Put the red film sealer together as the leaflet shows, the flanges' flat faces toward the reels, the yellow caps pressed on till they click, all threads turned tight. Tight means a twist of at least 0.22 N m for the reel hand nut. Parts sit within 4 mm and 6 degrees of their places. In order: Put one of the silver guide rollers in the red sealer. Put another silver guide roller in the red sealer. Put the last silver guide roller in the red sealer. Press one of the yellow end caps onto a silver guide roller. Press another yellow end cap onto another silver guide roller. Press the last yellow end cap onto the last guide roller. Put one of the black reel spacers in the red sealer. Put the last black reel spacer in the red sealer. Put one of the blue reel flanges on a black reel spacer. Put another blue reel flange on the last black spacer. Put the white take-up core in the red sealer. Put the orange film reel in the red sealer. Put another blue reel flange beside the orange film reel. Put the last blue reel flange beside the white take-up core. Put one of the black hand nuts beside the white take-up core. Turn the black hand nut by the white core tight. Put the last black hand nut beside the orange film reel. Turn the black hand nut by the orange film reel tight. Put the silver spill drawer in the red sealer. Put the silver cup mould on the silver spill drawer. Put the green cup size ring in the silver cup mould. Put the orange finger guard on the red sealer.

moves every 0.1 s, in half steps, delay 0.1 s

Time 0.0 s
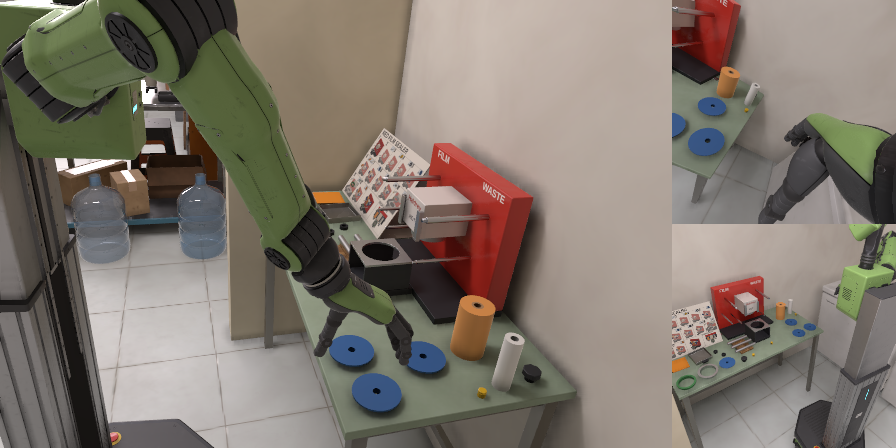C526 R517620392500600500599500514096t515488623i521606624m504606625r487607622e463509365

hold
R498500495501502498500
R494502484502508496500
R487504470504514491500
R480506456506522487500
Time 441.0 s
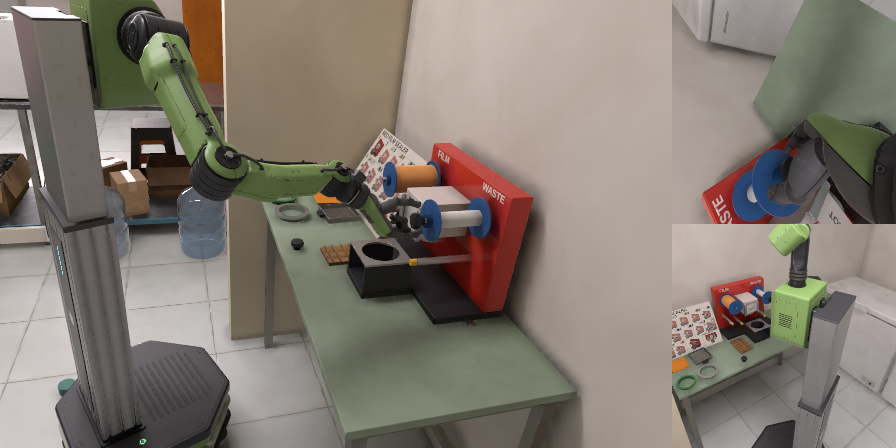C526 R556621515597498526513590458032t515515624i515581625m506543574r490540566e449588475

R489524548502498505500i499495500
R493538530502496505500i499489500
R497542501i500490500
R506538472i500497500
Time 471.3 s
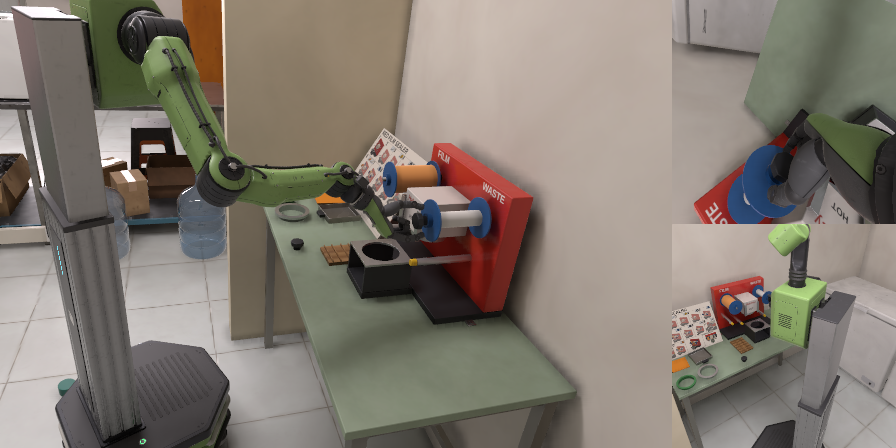C526 R560626517597499523510592462034t515513624i515581626m506544574r490540566e450593482

R501498498471482502500
R501498498469482501500
R501498498471484502500
R500498500472486503500
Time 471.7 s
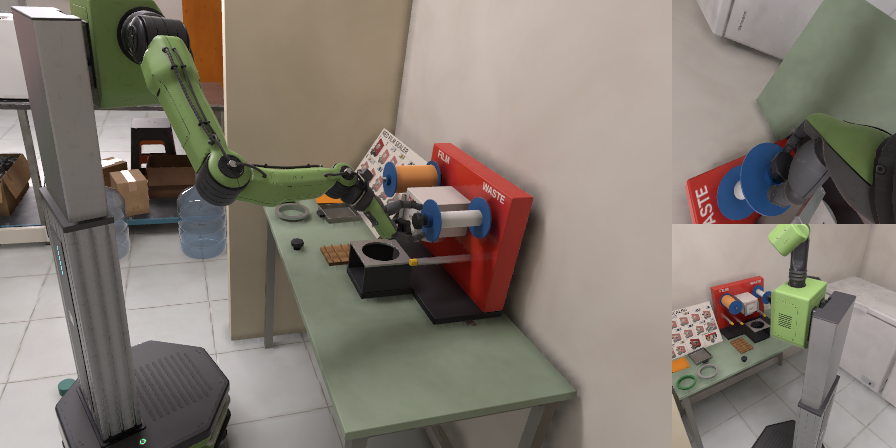C526 R560626518594506535515581444034t515513624i515581626m506544574r490540566e450592481

R500498500479490502500
hold
hold
Rt500501500i500499500
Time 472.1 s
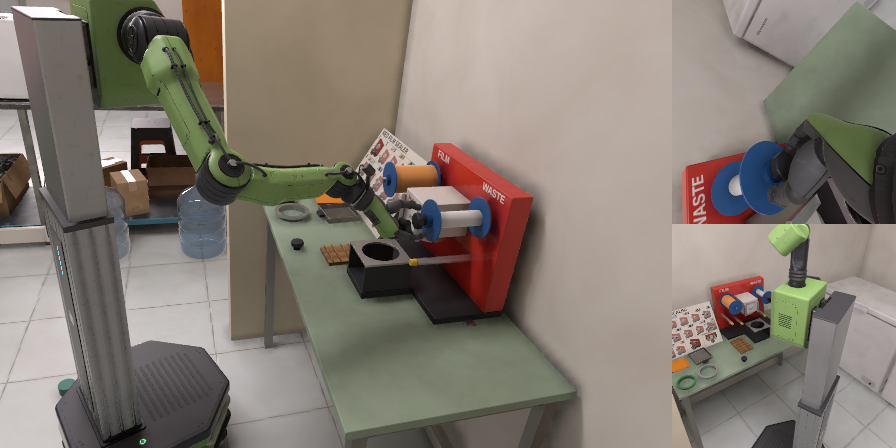C526 R560626518592511538517576437033t515513624i515580626m506544574r490540566e450592480

Rt500505500i500495500
hold
Rt500504500i500495500
Rt500504500i500494500
Ri500494500
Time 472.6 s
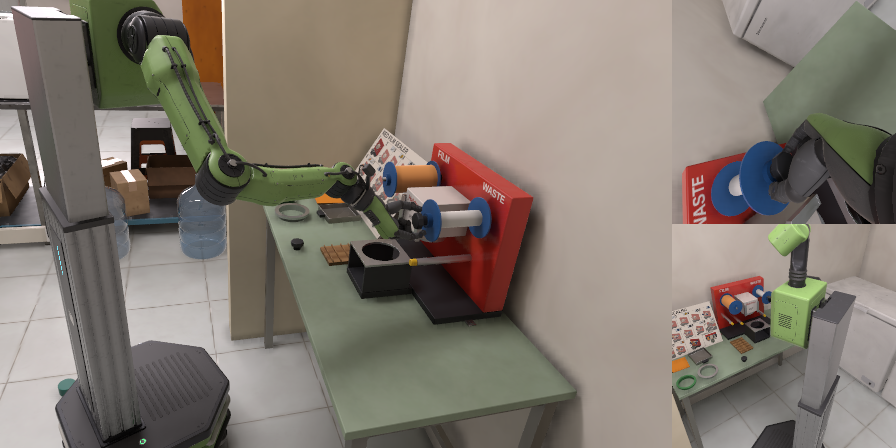C526 R560626518592511538517576437025t515519624i515574626m506544574r490540566e450592480

Rt500504500i500494500
Rt500499500i500497500
Rt501512498i501486497m500500499r500500499
Rt502525493i503475491m500500497r500500497
Rt503534489i505468487m500500497
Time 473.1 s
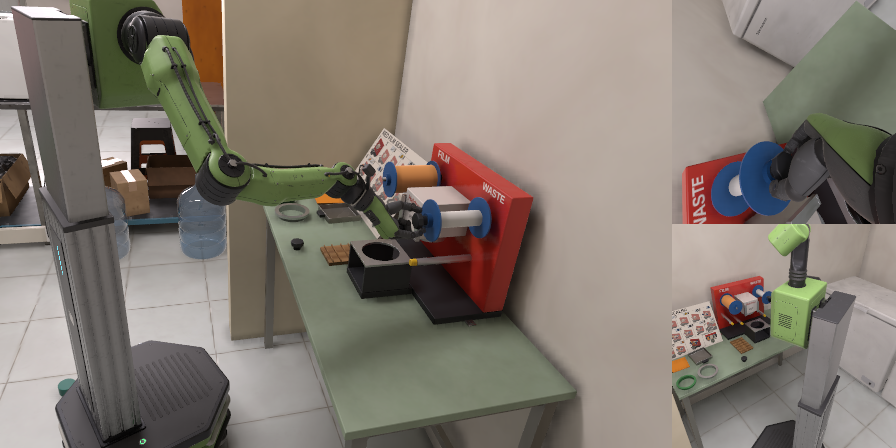C526 R560626518592511538517576437019t515522624i515569625m506544573r490540564e450592480

R497500501506504501500m500500497r500500497
R496500500516508498500t503533489i505469488m500500497r500500497
R494500499522512499500i506469488m500500497
R494500499525514498500m500500497r500500497
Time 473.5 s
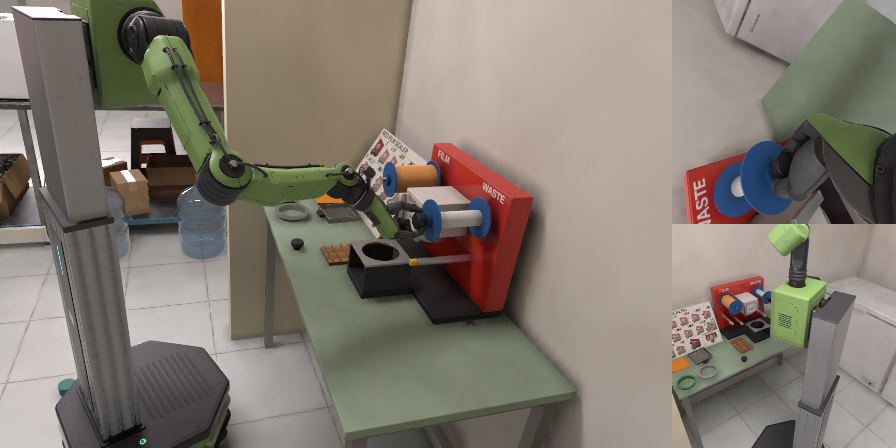C526 R560626518593507536516580443017t514523624i519567625m506544569r490540561e450592481

R496500500527514499500
R492502503529516500500t509532489m500500497r500501497
R491504505529518500500
R491504505528518502500t514532489m500500497
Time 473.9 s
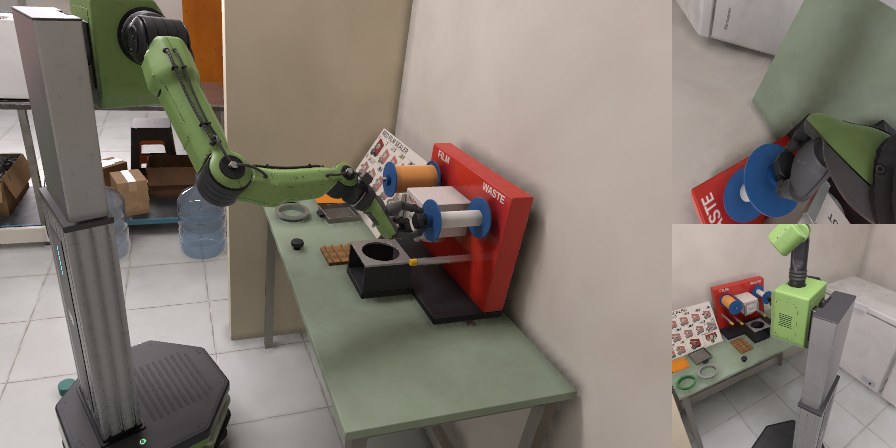C526 R561626517597499524511591460016t506524623i515567625m506544565r490541557e450593482

R491504505528518502500m500501498r500501499
R489504506528520502500
R487502505525522503500
R487502505525522503500t511531489i505472488r500501499
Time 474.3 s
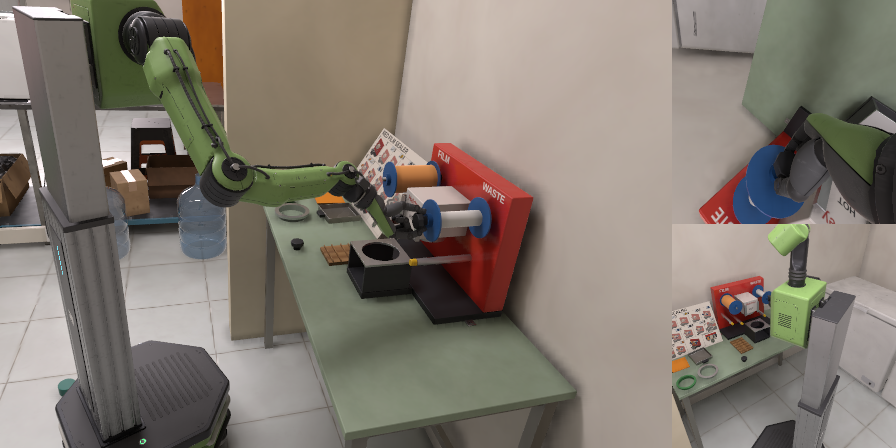C526 R561626517599496510506597475014t510526623i515566624m506545563r490542556e451595484

R487502505525522503500
R488502503523522502500
R487502501516516503500t510529490i501471488
hold
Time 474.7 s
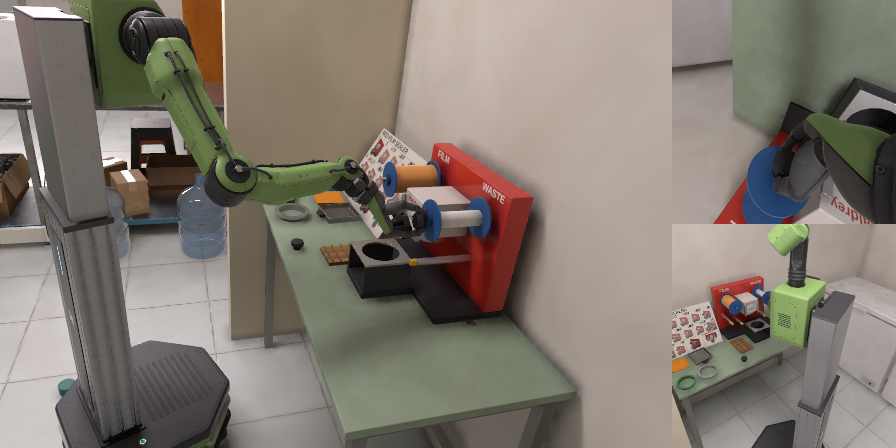C526 R561626518600496496503599489014t512526623i519566625m506545563r490543555e452596488

Rt512529490
R485500500502502501500
Rt510530489i505472489
R494496499500500500500
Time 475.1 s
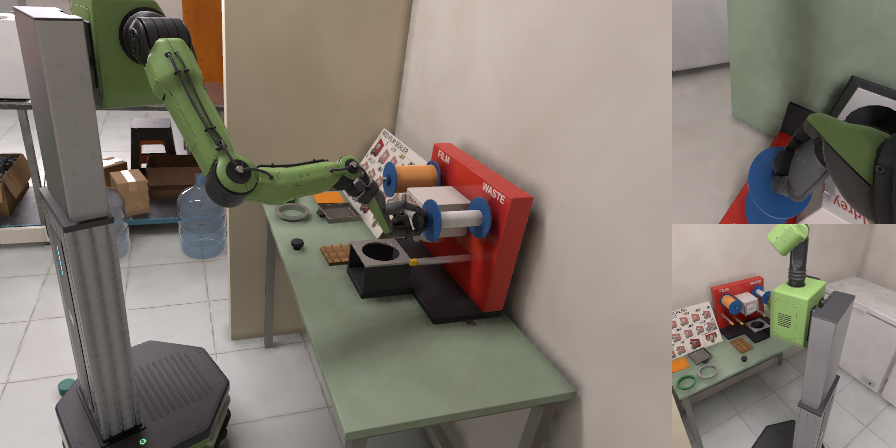C526 R561626517600497495503599490014t515526623i515566624m506545563r490543555e452596488

hold
hold
hold
hold
R496498498500500500500
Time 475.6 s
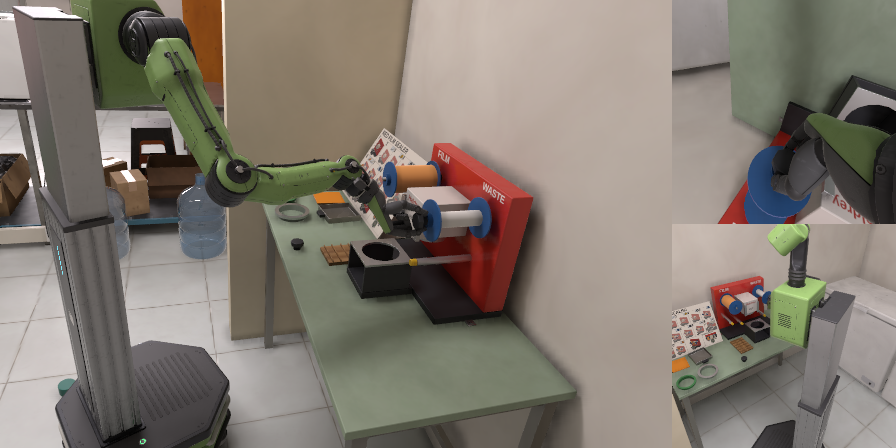C526 R562626518600497495503599490013t516527623i517566624m506545563r490543555e452597488

hold
hold
hold
R498498499
hold
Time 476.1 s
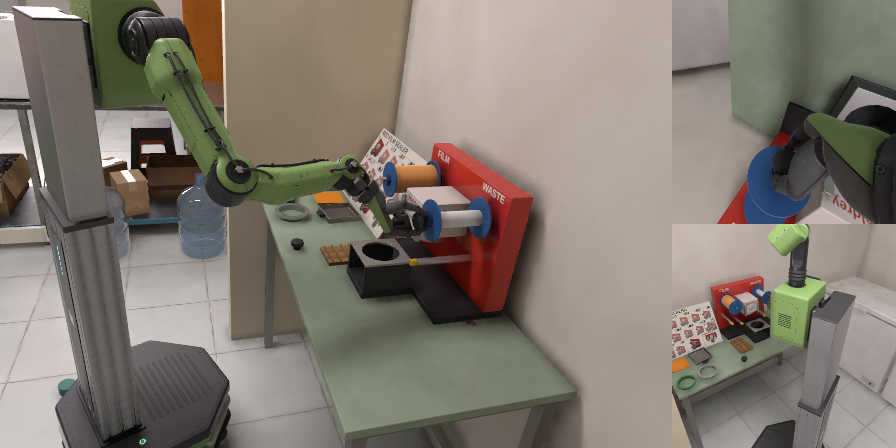C526 R562626518600497495503599489013t517527623i517565624m506545563r490543555e452597489

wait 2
Rt505522493i502478492
Rt502508498i500492498
Rt500499500i500501500
Rt500498500i500502500
Rt500497500i500502500
Rt500496500i500502500
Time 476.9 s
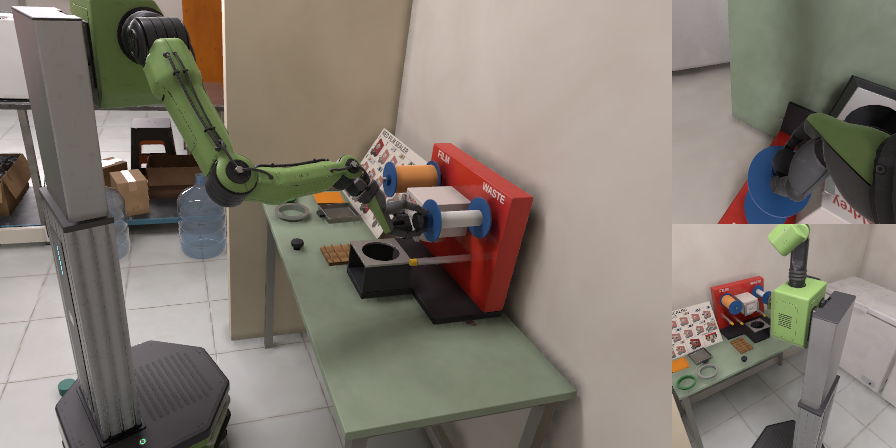C526 R562626518600497495503599489017t516524623i517569625m506545563r490543555e452597489

Rt499490501i499510501m500499505r500498505
Rt499491501i498513501m500498507r500497506
Ri498508500m500499507r500498506
Rm500500506r500500505
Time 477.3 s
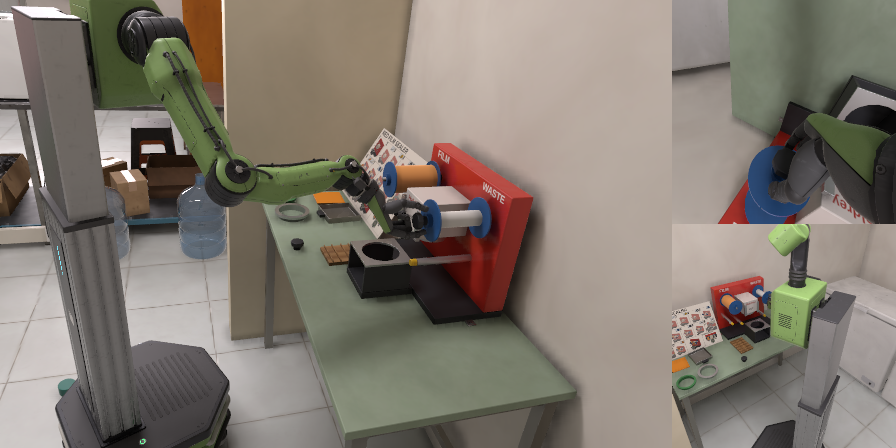C526 R561626518600497495503599490031t515515624i516581626m506543569r490540561e452597489

Rt500499500i500499500r500500504
Rr500500503
Rm500501501
hold
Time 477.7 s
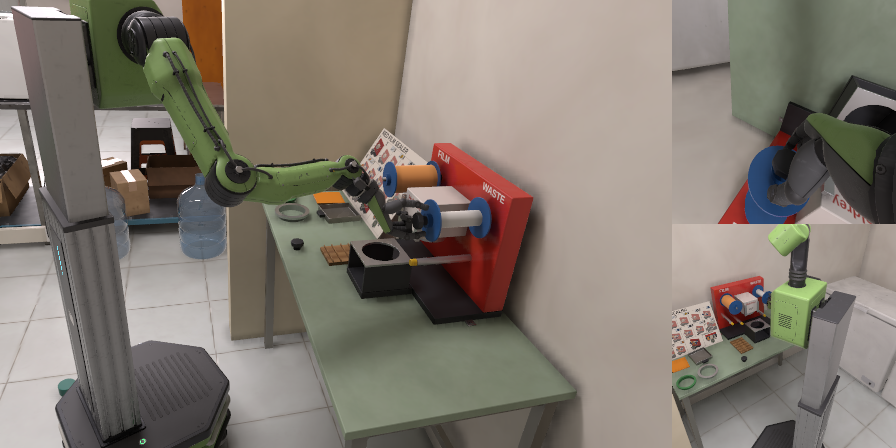C526 R561626518600497495503599490033t515514624i515580626m506544574r490540566e452597489

Rm500500501
R500500500498498499500
R496500498491494500500t500505500i500495500m500500499
R494498495483486499500t500510499i500490499m500500497r500500498
R492498494477480498500t501515498i501486498r500500497
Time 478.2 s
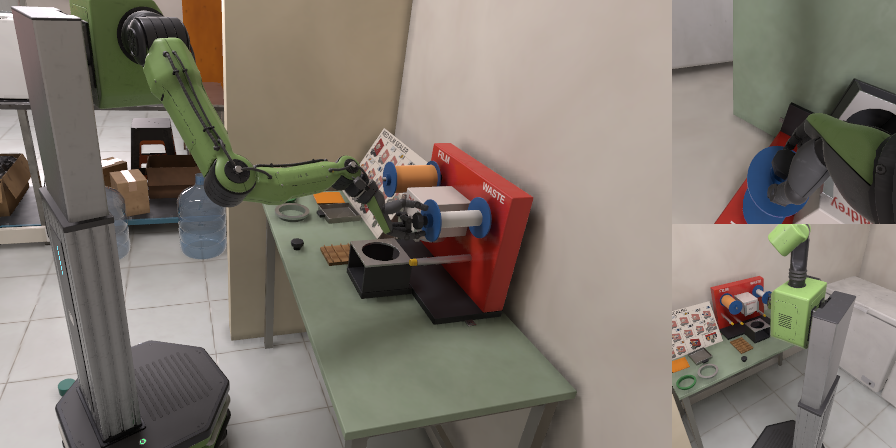C526 R561626518600497501504599483026t515518624i515575625m506544573r490540565e451596487

R492500494474476499500t500497500i500503500m500500502r500500501
R489500495472476498500t499492501i499507500m500500502
R486500496474478499500t499491501i499508500m500500502
R490498498478482499500t500496500i500503500
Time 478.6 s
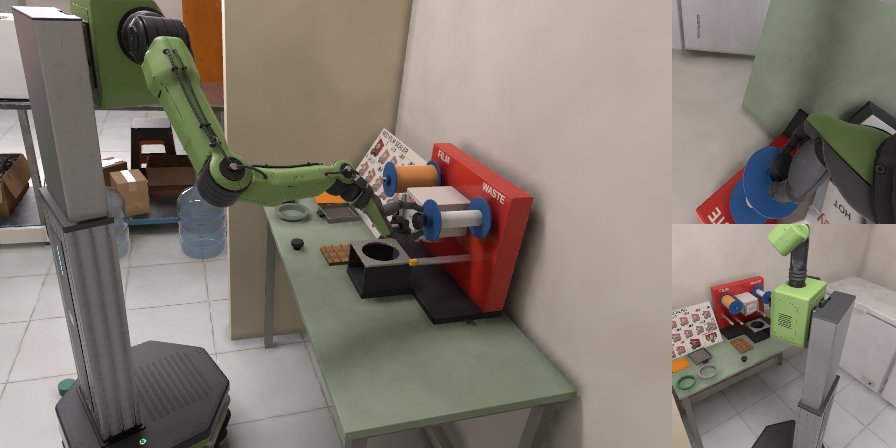C526 R559626517598498519508593465030t515515624i515579625m506543574r490540566e449593481

R494500499485486500500t500499500i500500501
R496502500489492500500t500501500i500499500
R497500501494496499500i500499500
R500500500498498499500
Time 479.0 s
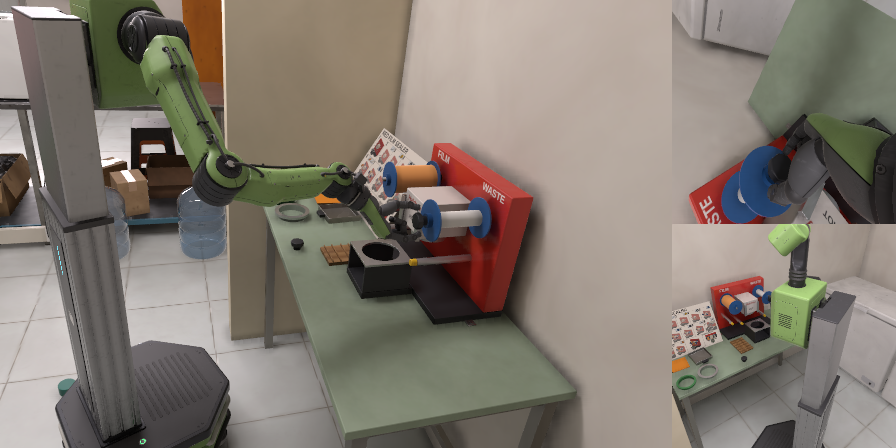C526 R557626517597500526511590458031t515515624i515578625m506543574r490540566e449592479

R500500500
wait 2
Rt500505500i500495500
hold
Ri500495500
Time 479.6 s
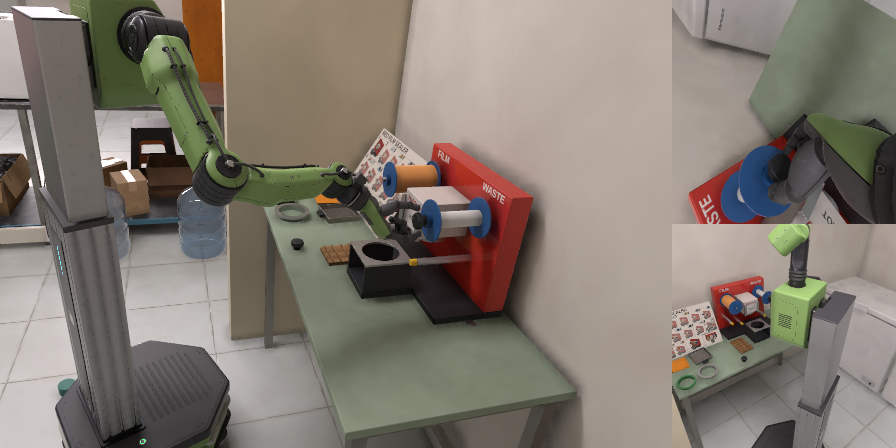C526 R557626517596500526511590458027t515518624i515576625m506543574r490540566e449592479

Rt500504500i500495500
Rt500504500i500495500
Rt500501500i500498500
Rt500507499i501492499m500500499r500500499
Rt501513497i502486497m500500497r500500497
Rt501517496i502482495m500500497
Rm500500497r500500497
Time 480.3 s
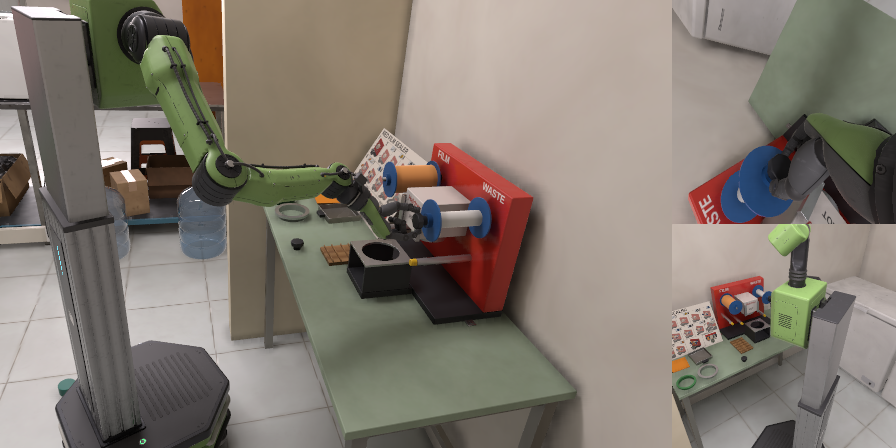C526 R558626517596500526511590458021t515521624i515571625m506543571r490540563e449592479

Rt501518496i502482495m500500497r500500497
Rm500500497r500500497
Rm500500497r500500497
hold
Rm500500497r500501497
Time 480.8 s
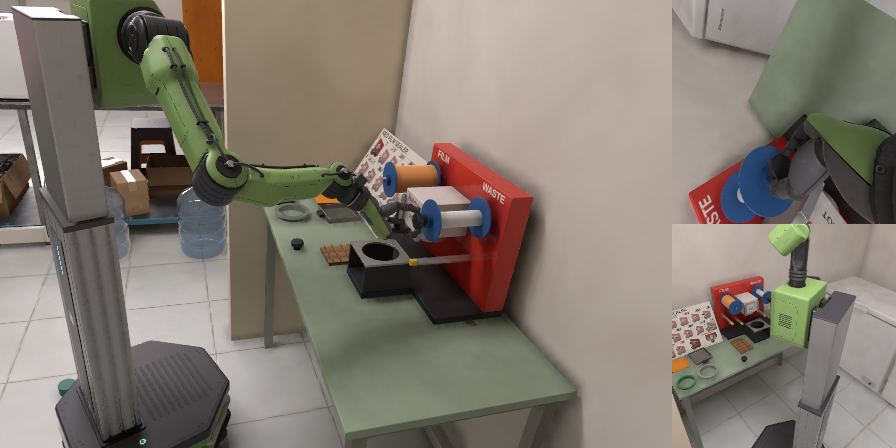C526 R558626517596500526511590458021t515521624i515571625m506543567r490540559e449592479

hold
hold
Rm500501498r500501499
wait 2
Rm500501499r500501499
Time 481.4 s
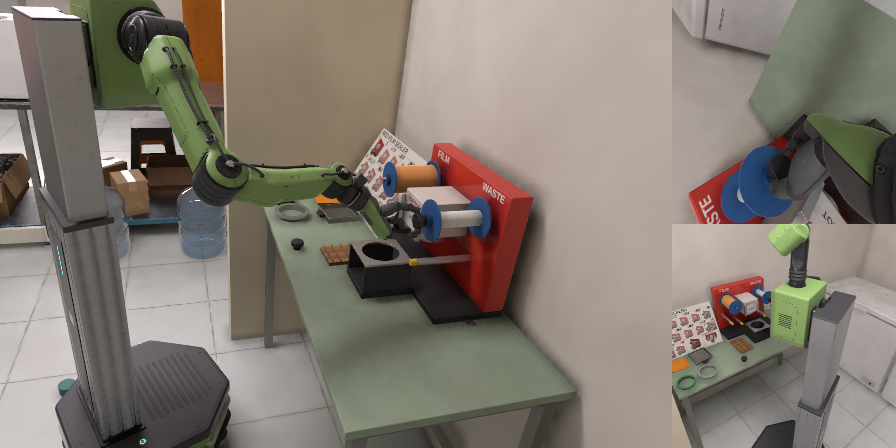C526 R558626517596500526511590458022t515521624i515571625m506545563r490543556e449592479

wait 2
Rt500510498i501491498m500499502r500499501
Rt500496500i500504500r500499503
Rt498495500i502504500m500499503
Rt492497500i508502500m500500503r500500503
Rt485502500i515497500
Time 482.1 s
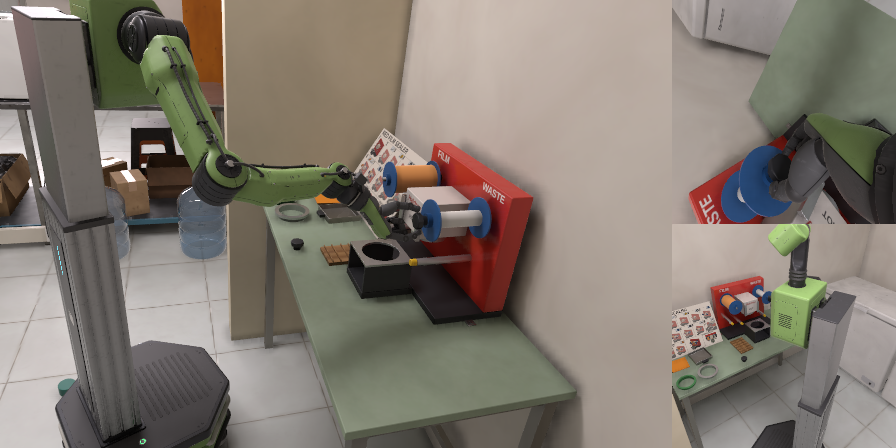C526 R558626517596500527511590458027t512517624i518575625m506544566r490542559e449592479

Rt483507500i517493500m500500502
Rt488509500i511492500r500499501
Rt498512500i501490499m500500501r500499501
Rt508516500i493485497m500500501
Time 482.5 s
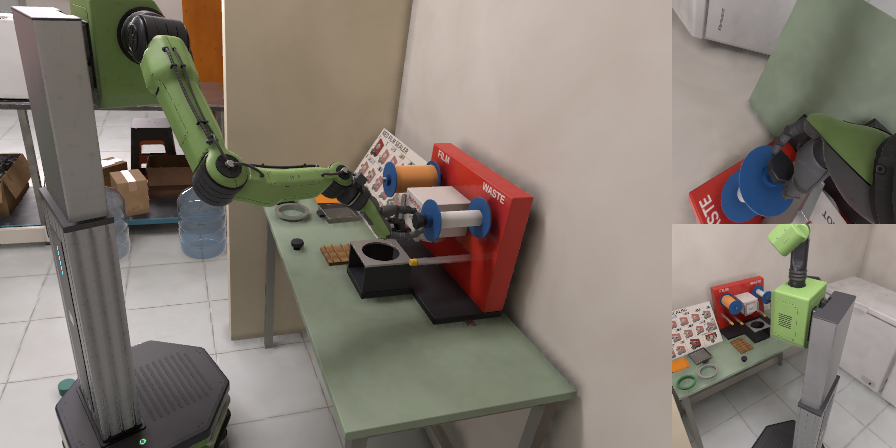C526 R558626517596500526511590458013t496527625i534566625m506544568r490541560e449592479

Rt513518498i491483495r500500501
Rt516512500i492486496m500500501
Rt516512499r500500501
Ri491486495
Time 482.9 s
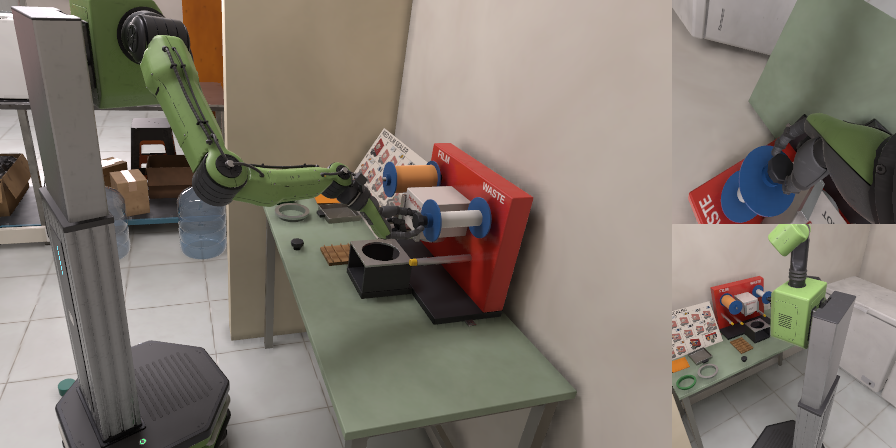C526 R557626517596500526511590458011t498528625i532565625m506544569r490541561e449592479

Rt517512498i491486495
Rt517512497i491486494
Rt518513497i491486494
Rt519514497
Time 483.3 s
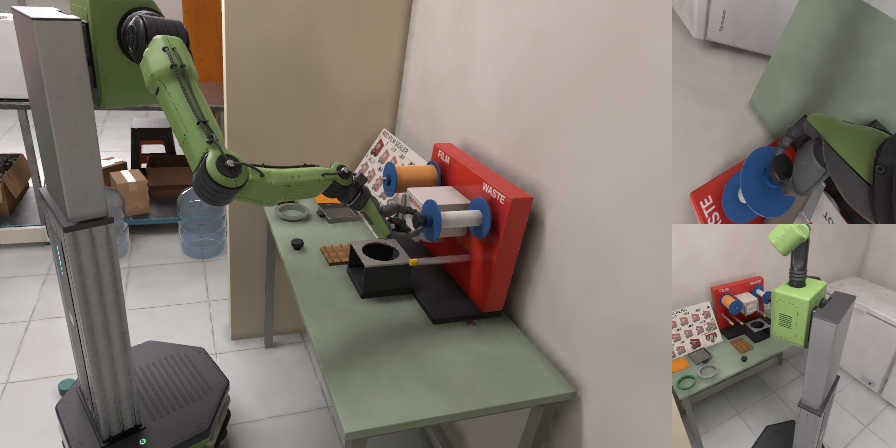C526 R558626517596500526511590457014t499526623i526567625m506544569r490541562e449592479

Rt519515497i493485495m500500501
Rt519516497
Rt515514498i496487496
Rt513504501i497496499
Rt512494501i497506500
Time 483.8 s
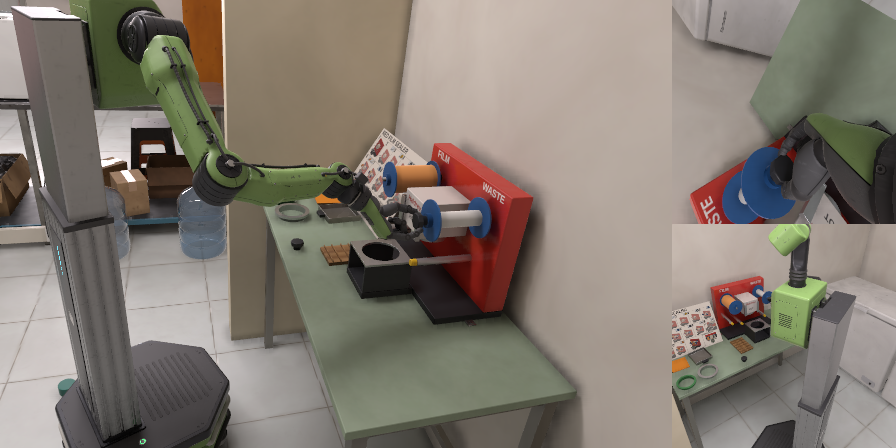C526 R558626516597500526511590457017t499524623i521568625m506544570r490541562e449592479

Rt511493501i497507500r500500501
Rt506495501i498504500
Rt504497500i498502500
Rt504499500i497501500
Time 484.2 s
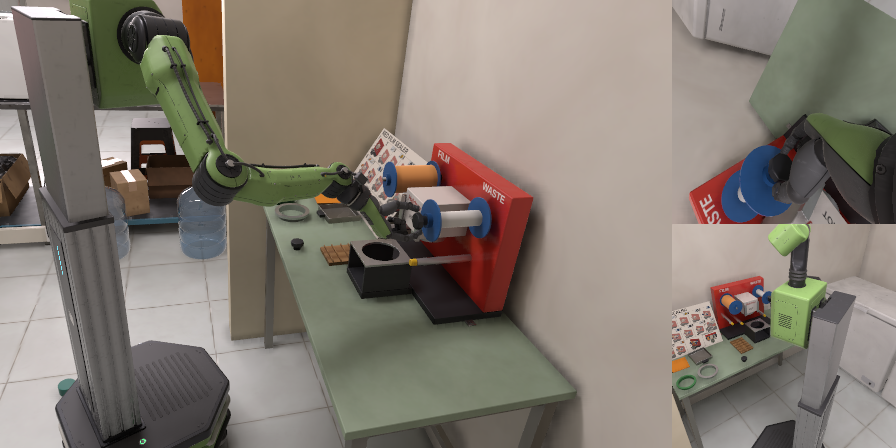C526 R558626517596500527511590458028t511517624i518576625m506544570r490541563e449592479

R498500499t501500500i499500500
Rm500500501r500500501
Rt501500500i499500500m500500504r500499503
hold
Rt501496500i499505500
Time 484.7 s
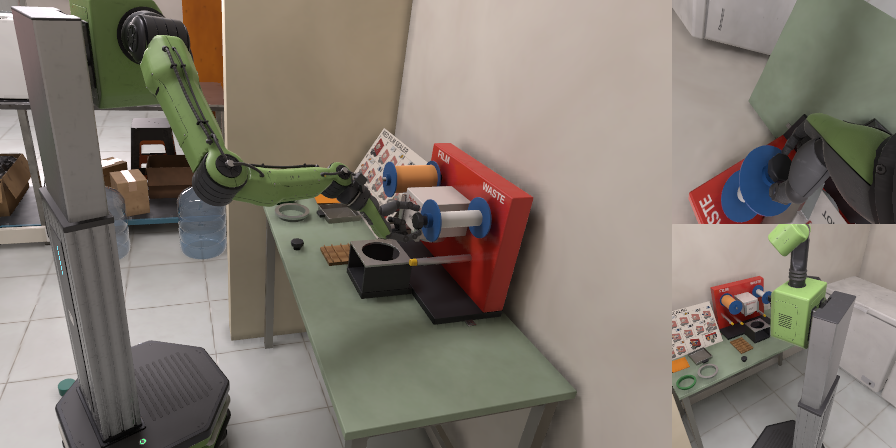C526 R557626517596500526511590458028t514517624i516576625m506544573r490540565e449592479

Rr500500501
hold
hold
R497500501
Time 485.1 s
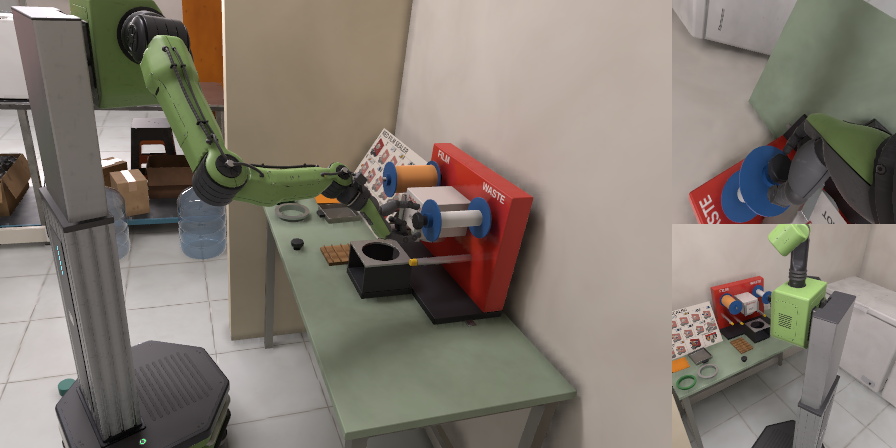C526 R557626517596500526511590458034t515513624i515581625m506544574r490540566e449592479

R488500497
R475500493501500503500
R456500487505504504500
R443500485513512506500t500497500i500502500
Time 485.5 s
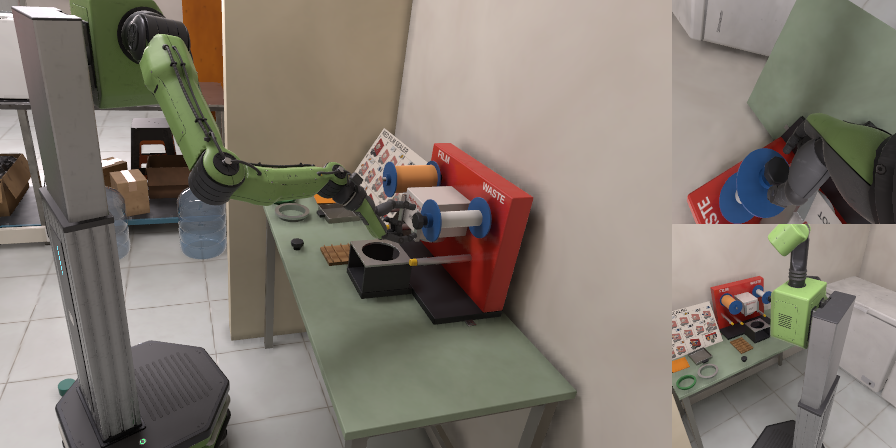C526 R552626515597501525509591459034t515513624i515581625m506544574r490540566e447588474

R444506492525526507500
R453514501537538506500
R463518510541542506500
R470518517544544505500
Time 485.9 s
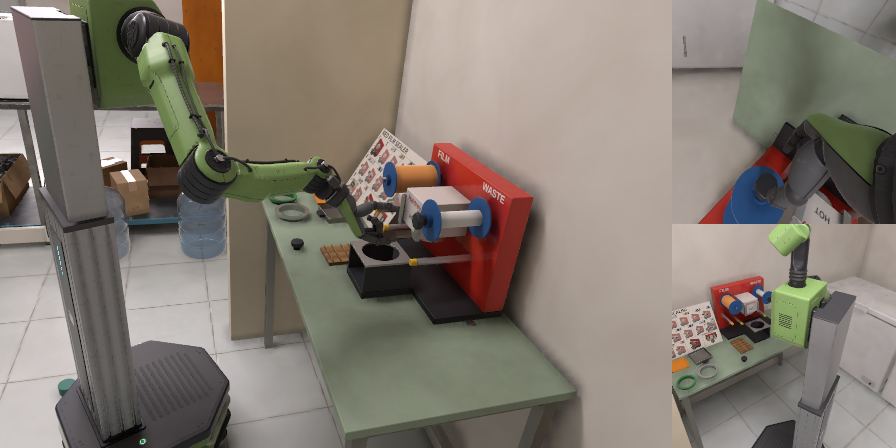C526 R542629514600503501498598482038t515510624i515583625m506544574r490540566e443589473

R473520525544544505500
R473520532541542506500
R474522539543540506500
R473522545543540506500
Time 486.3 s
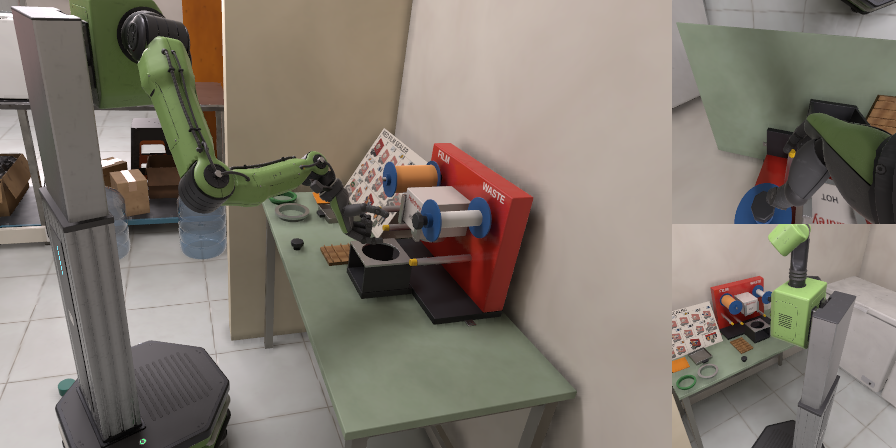C526 R536634519595511471494598517038t515510624i515583625m506544574r490540566e441599483

R472522551543540506500
R469524559545540507500
R467524564544542509500
R465522568543540511500
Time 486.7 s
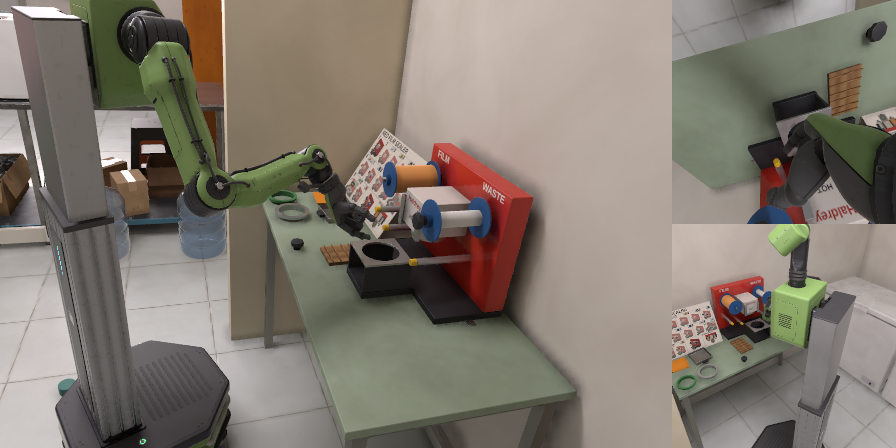C526 R529639531582529450499587550038t515510624i515583625m506544574r490540566e440608496

R461522572543540511500
R458522573543540511500
R457522575543540511500
R457524575543540511500
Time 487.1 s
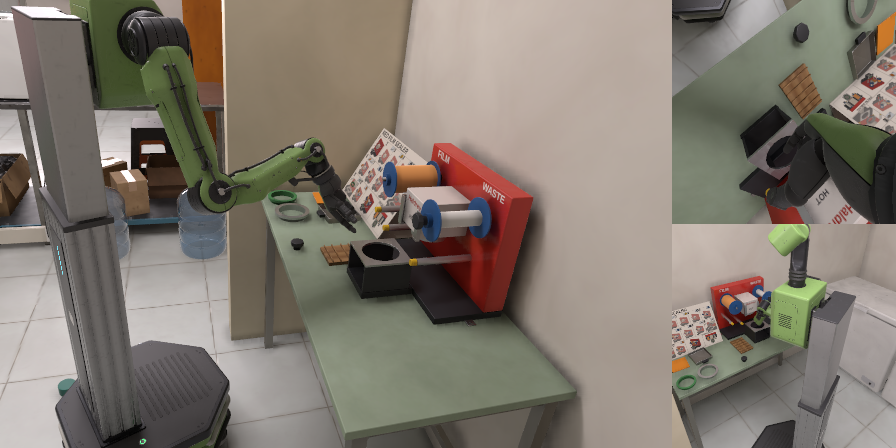C526 R519645546562553442512566574038t515510624i515583625m506544574r490540566e437614510

R455526574543540511500
R454528572543540511500
R453530569543542511500
R452534566543542513500
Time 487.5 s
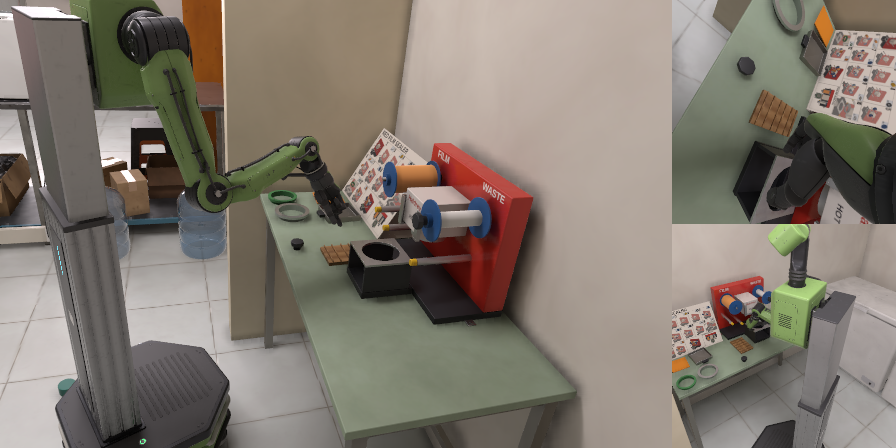C526 R509652562539576447533542585038t515510624i515583625m506544574r490540566e432618520

R454536563541540512500
R454538558542542510500
R454540554543542511500
R456542548543542511500
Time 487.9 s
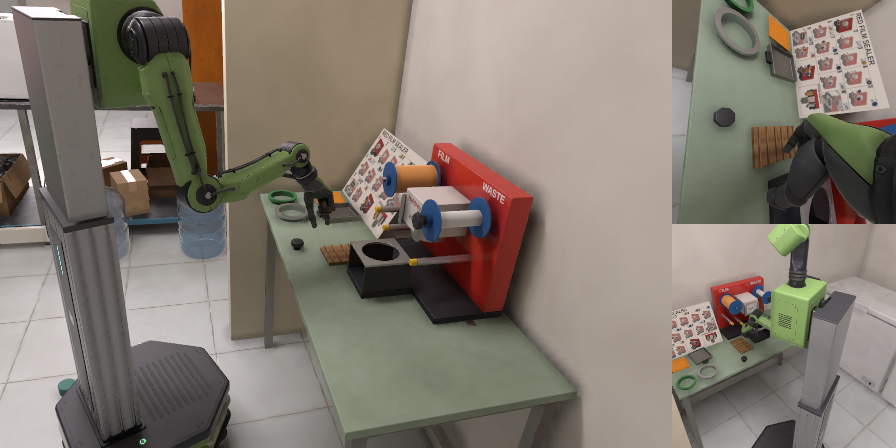C526 R498661575517592465557519580038t515510624i515583625m506544574r490540566e423620525

R459542543542540510500
R459540538540538509500
R465532528533532509500
R477522518524522504500
